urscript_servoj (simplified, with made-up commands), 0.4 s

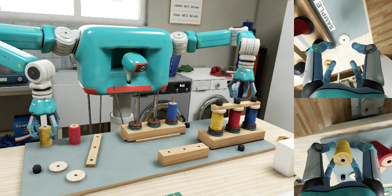R joints 49 92 -66 134 80 -71 21, 302 -371 60, 0 0 -100, 81 58 -1, 50, tips 0 -32 123, 32 0 123, 0 32 123, -32 0 123. L joints 63 92 -63 116 -82 83 -120, 380 410 156, -1 -1 -100, -94 -35 1, 60, tips 0 37 123, 37 0 123, 0 -36 123, -37 0 123. Torso joints 485. Base. Camera 1123 -358 422, -88 39 -28, 39 92 5
right: servoj([0.8552, 1.5979, -1.1606, 2.3377, 1.3989, -1.2372, 0.3592])
right: rq_move(154)
right: set_thumb([0.000, -0.032, 0.123])
right: set_index([0.032, 0.000, 0.123])
right: set_middle([0.000, 0.032, 0.123])
right: set_ring([-0.032, 0.000, 0.123])
left: servoj([1.1081, 1.6056, -1.1043, 2.0332, -1.4339, 1.4402, -2.0931])
left: rq_move(134)
left: set_thumb([0.000, 0.037, 0.123])
left: set_index([0.037, 0.000, 0.123])
left: set_middle([0.000, -0.036, 0.123])
left: set_ring([-0.037, 0.000, 0.123])
set_torso([0.485])
set_base([0.000, 0.000, 0.0000])

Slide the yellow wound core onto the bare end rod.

right: servoj([0.8503, 1.5923, -1.1635, 2.3361, 1.3890, -1.2343, 0.3631])
right: rq_move(166)
right: set_thumb([0.000, -0.028, 0.123])
right: set_index([0.027, 0.000, 0.123])
right: set_middle([0.000, 0.028, 0.123])
right: set_ring([-0.029, 0.000, 0.123])
left: set_thumb([0.000, 0.036, 0.124])
left: set_index([0.036, 0.000, 0.123])
left: set_middle([0.000, -0.037, 0.123])
set_base([0.000, 0.000, -0.0001])
